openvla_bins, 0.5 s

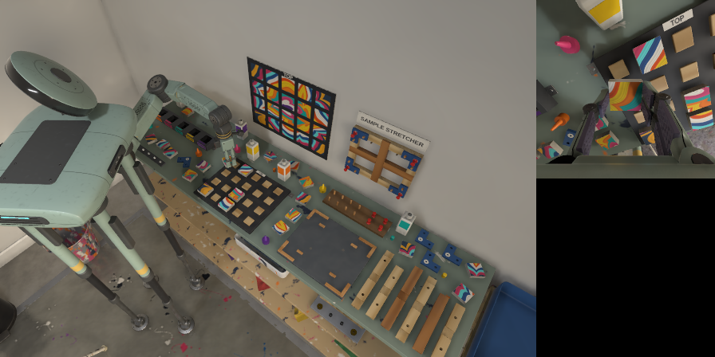R -176 -89 1483, 4 63 77, 42 69 -59, 49. Base. Camera 1162, -4 -64 -77

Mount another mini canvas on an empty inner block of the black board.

148 164 101 125 83 74 88 128 128 128
